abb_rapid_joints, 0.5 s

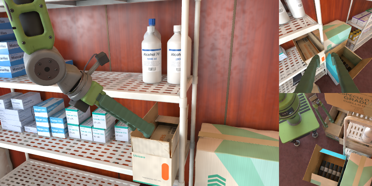R joints -50 28 140 -132 38 -17, 524 319 1070, 72 15 -68, 26 -96 6, 46. Torso joints 117. Camera 287 -228 1361, 38 87 -30, 91 -41 -4
MoveAbsJ [-50.2,27.5,139.7,-132.4,37.8,-17.2], vmax, fine, tool0;
g_MoveTo 45.6;
Set_torso [117.5];

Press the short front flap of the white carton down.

MoveAbsJ [-44.9,40.9,133.8,-154.0,39.4,-3.9], vmax, fine, tool0;
g_MoveTo 0.0;
